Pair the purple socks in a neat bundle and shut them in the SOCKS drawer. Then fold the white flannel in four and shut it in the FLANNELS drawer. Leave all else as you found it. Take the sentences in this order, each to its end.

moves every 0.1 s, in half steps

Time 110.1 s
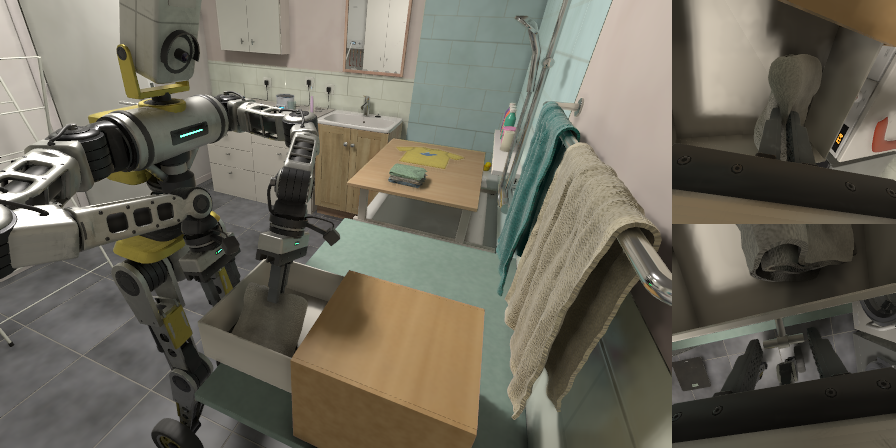C530 R450627388525596490461500408053e395560336 L478615375486593466463463414008e482557465

L525552557527500490500
L521550551527500490500
L518546546525500489500
L515538537520500490500
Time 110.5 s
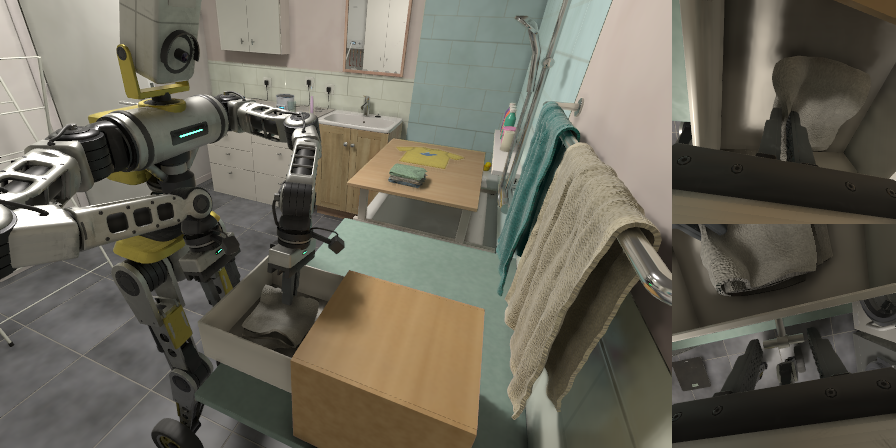C530 R450627388525596490461500408053e395560336 L482625386493598484462482409008e483558466

L514528528517500493518
L508508520
L504484512
L504452508501500498503
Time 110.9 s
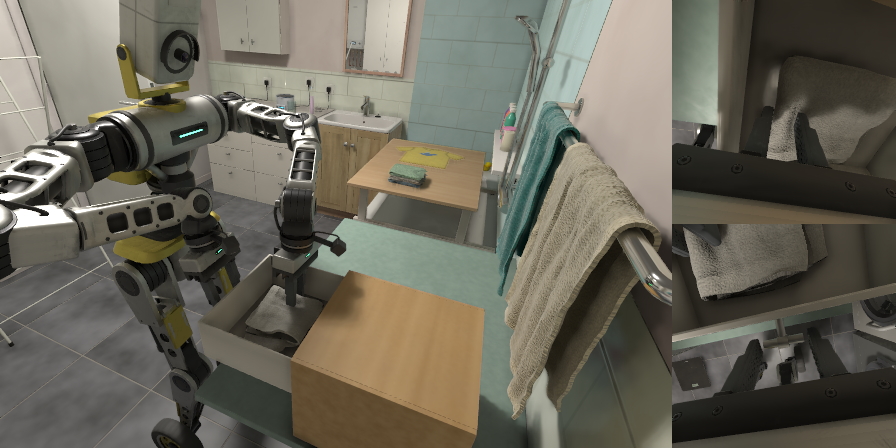C530 R450627388525596490461500408053e395560336 L485627391496600491461491408026e483558466

L502430507501500498504
L504414508
L505408510
L506404515
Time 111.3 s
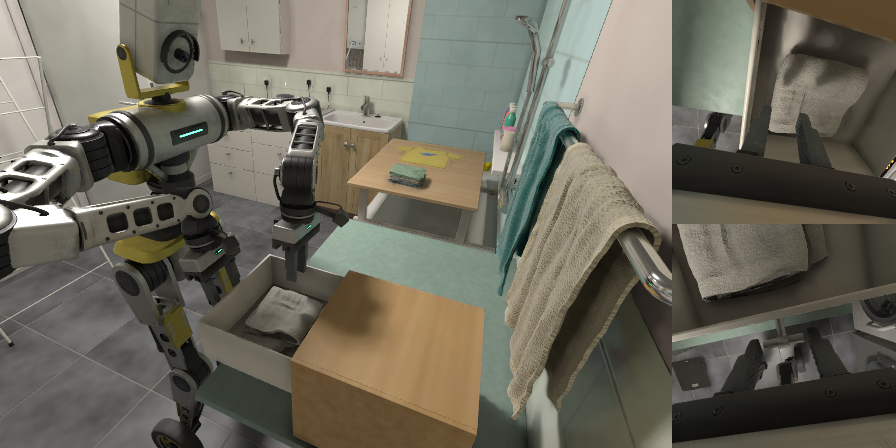C530 R450627388525596490461500408053e395560336 L485610393497600491461491408030e484548469

L507406517
L506426515
L503452510
L501478504
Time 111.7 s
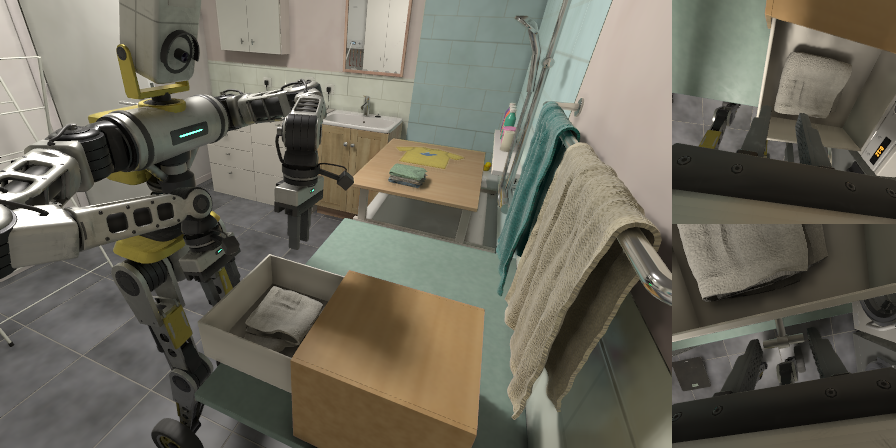C530 R450627388525596490461500408053e395560336 L487595396497600491461491408030e485540472

L500492500
hold
hold
R498504499 L501500503
R511504493 L502500513
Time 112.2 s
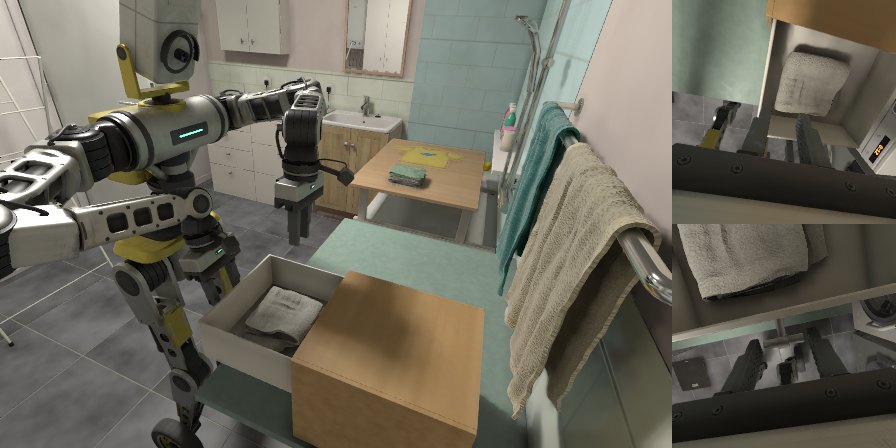C530 R450627388525596490461500408053e395560336 L487593396497600492461491408030e485540473

R528504486 L507498530502500501500
R558506471 L512494557504500499500
R581506460 L515490579507500498500
R593508456 L519488595507500498500
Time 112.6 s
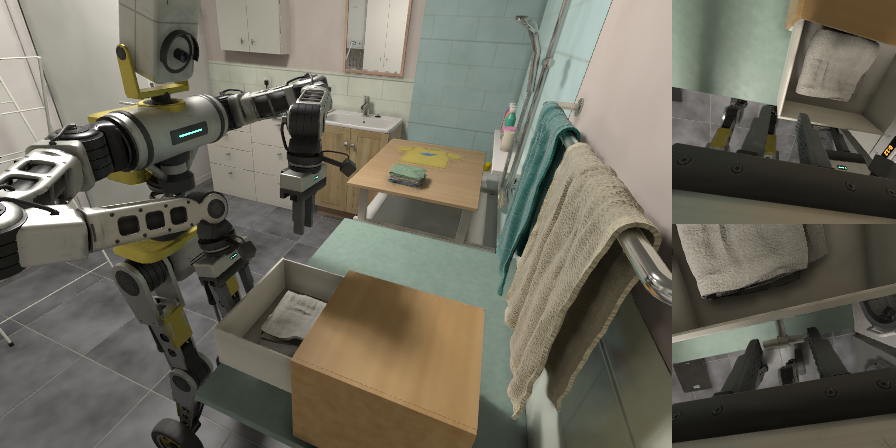C530 R460627384524597491461501408053e399559337 L488592407498600494461494408030e489537482

R596508452 L518488597507500498500
R596510452 L519488595507500498500
R594510454 L517490588507500498500
R580510457 L513494568506500500500
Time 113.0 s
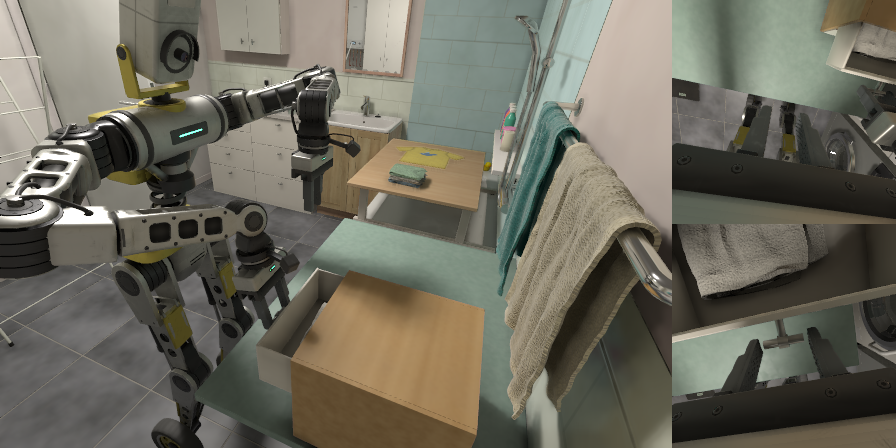C530 R478627376524597491461501408053e409560340 L492590425500600498461498408030e494535500

R565510465496500499500 L509496543
R545508473497500497500 L504498518
R530506481495500496500
R518506485497498497500 L501500498
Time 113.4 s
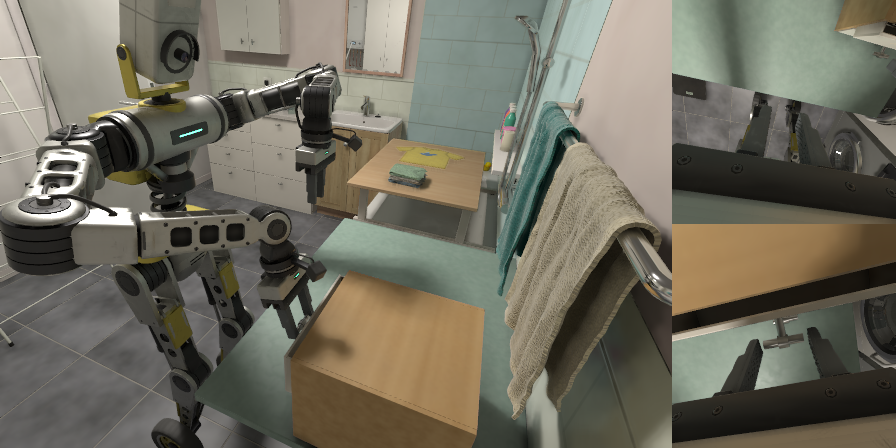C530 R490627371526596490461501408053e414560342 L493589433499600500461499408030e495534506

R513506487
R510506489
R508504490496498499500
R508504490
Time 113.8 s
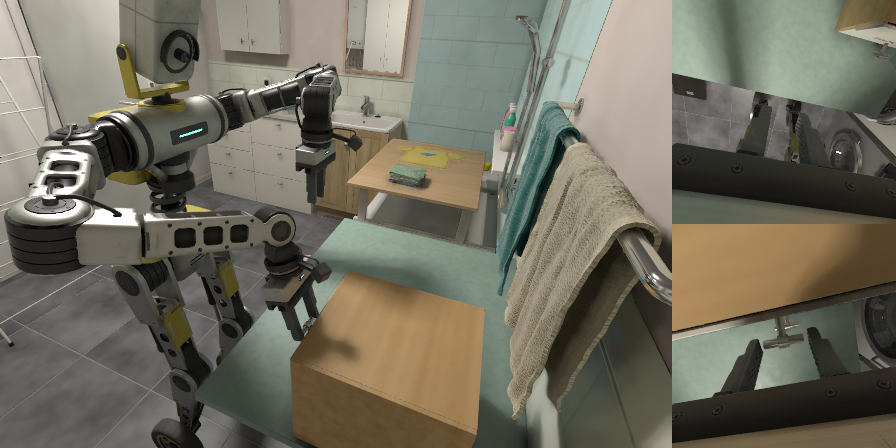C530 R492627370527596490461501408053e415560343 L493589433499600500461500408030e495534506

R508504490
R510504491
R508504490497500501500
R505504491
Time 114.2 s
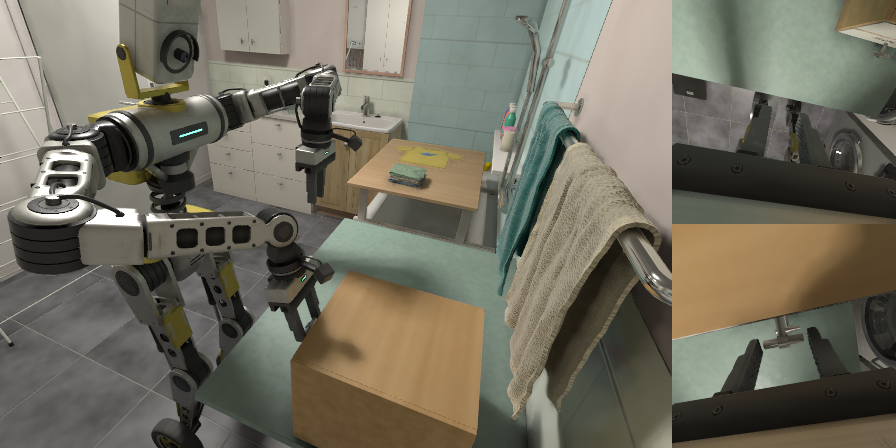C530 R494627370527596490461501408053e416561343 L493589433499600500461500408030e495534505

hold
hold
R505502491496500501510
R505500491496500501519
R504498495
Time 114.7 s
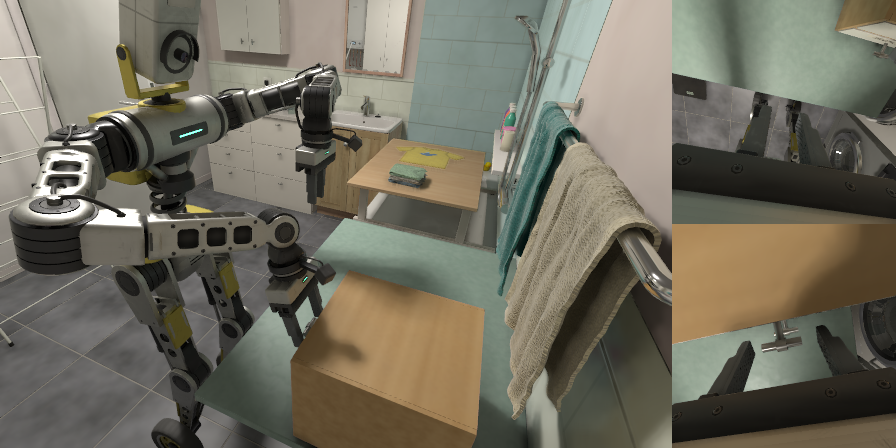C530 R494627369526596489461500408072e416561343 L493589433499600500461500408030e495534505

R497490501
R485470508
R473452510
R473450512
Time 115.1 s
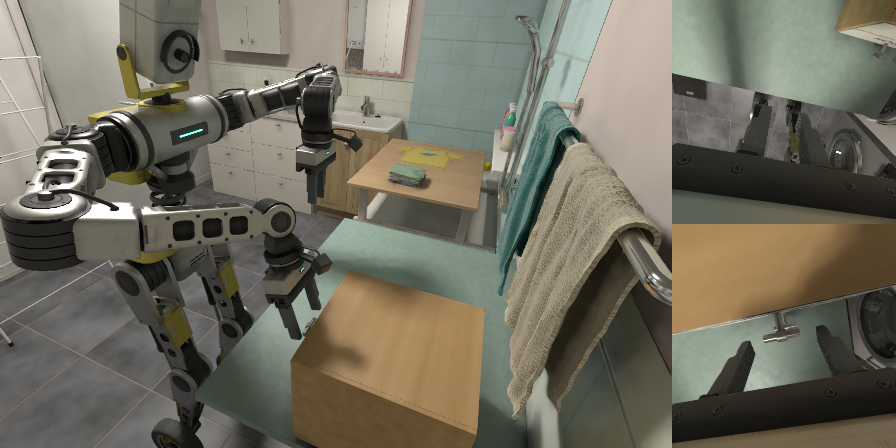C530 R492623369527596488461499408072e414558342 L493589433499600500461500408030e495534505

R478462509500500500503
R488480504
hold
R500500500
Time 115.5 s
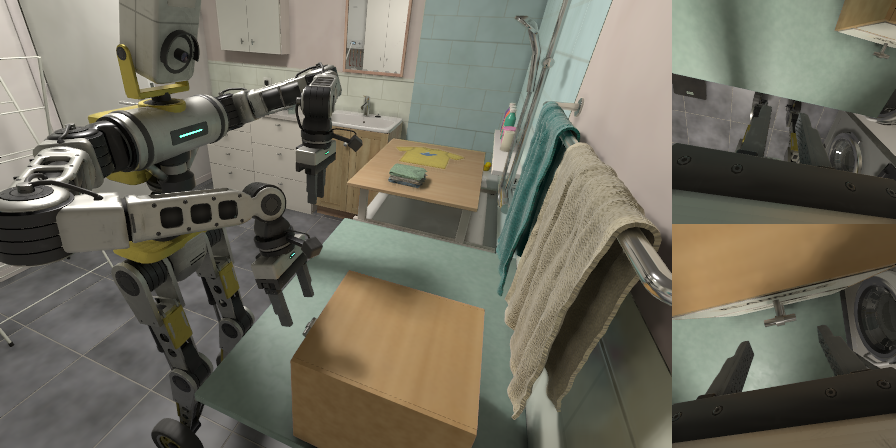C530 R488616371527596488461499408075e412556341 L493589433499600500461500408030e495534505

hold
hold
hold
hold
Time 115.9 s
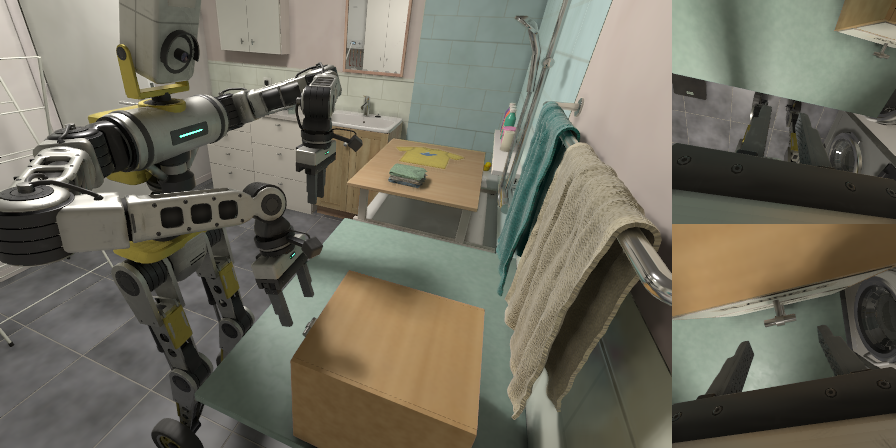C530 R489616371527596488461499408075e412556341 L493589433499600500461500408030e495534505

hold
hold
hold
hold
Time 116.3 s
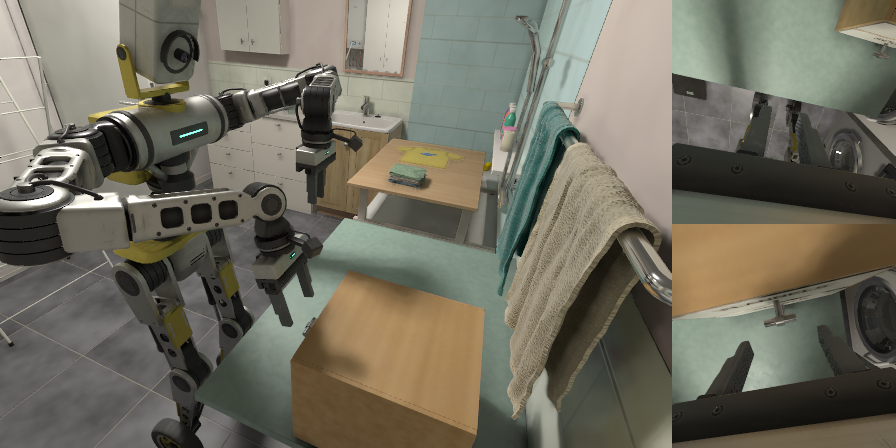C530 R489616371527596488461499408075e412556341 L493589433499600500461500408030e495534505

done
